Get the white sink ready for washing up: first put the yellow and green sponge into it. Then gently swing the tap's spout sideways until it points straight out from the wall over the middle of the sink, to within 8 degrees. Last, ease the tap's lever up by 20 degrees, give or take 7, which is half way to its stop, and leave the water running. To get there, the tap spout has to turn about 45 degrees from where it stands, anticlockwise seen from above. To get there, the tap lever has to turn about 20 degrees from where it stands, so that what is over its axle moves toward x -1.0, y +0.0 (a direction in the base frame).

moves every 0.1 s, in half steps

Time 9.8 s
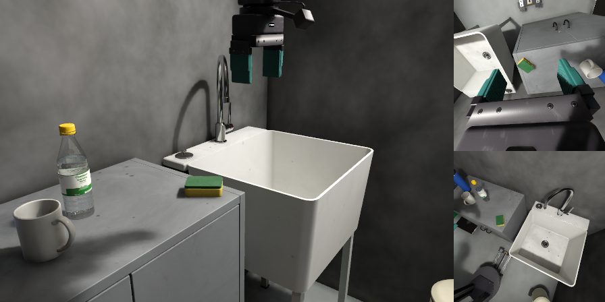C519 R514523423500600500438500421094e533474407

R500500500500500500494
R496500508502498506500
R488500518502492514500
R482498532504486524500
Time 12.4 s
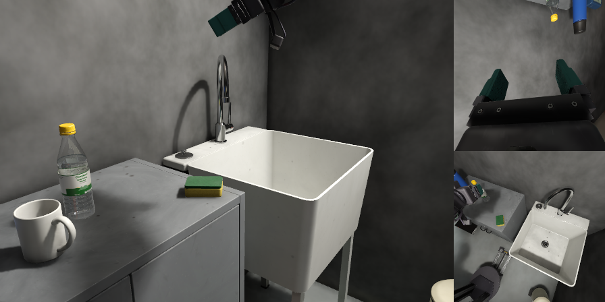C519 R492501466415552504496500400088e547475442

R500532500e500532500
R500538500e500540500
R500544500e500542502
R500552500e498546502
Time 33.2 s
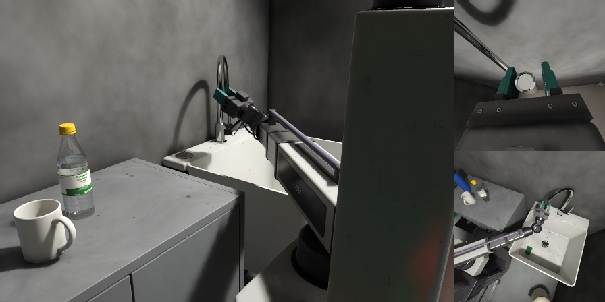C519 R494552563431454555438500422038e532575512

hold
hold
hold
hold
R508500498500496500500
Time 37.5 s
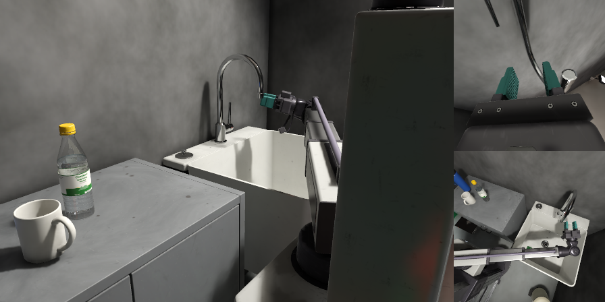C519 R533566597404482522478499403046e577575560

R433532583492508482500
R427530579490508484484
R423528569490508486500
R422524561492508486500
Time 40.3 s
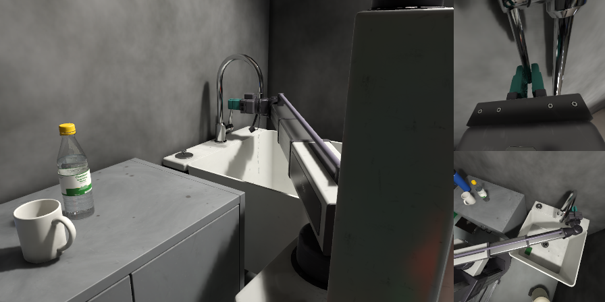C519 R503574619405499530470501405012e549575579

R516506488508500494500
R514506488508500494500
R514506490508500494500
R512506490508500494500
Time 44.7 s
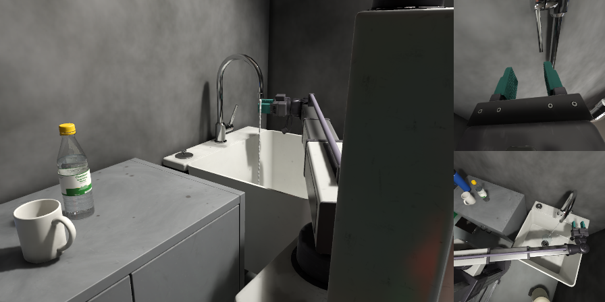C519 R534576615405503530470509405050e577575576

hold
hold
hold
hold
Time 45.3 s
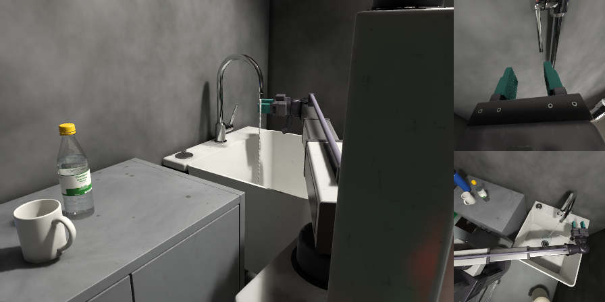C519 R534576615405503530470509405050e577575576

done
